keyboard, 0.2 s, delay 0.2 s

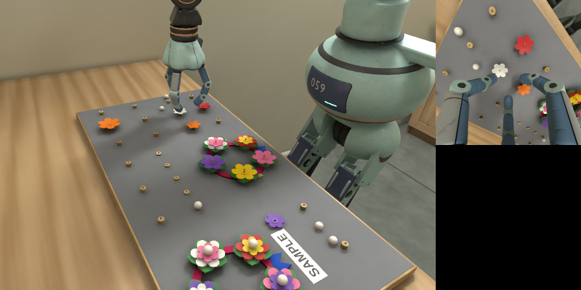R -62 365 722, 0 100 -1, 68 -1 -73, 46, tips 0 -31 147, 27 16 147, -27 15 147. Base. Camera 437, 3 56 83, 100 -5 0

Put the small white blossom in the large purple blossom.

> a2 f2 w2
